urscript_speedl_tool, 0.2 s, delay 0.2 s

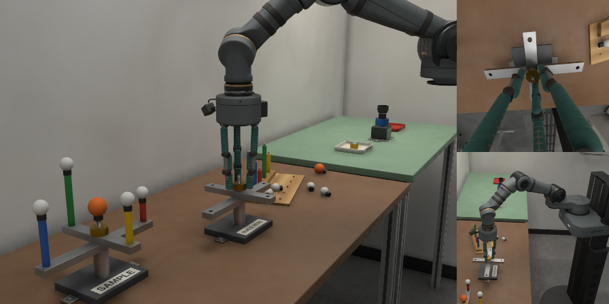R 22 332 1082, 0 100 0, -8 0 100, 38. Base. Camera 1253, 0 24 97, 100 0 0

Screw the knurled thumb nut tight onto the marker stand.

speedl(in_tool([0.002, 0.002, 0.000, -0.01, -0.01, -2.07]), a=5)
rq_move(180)
set_base([0.000, 0.000, 0.00])
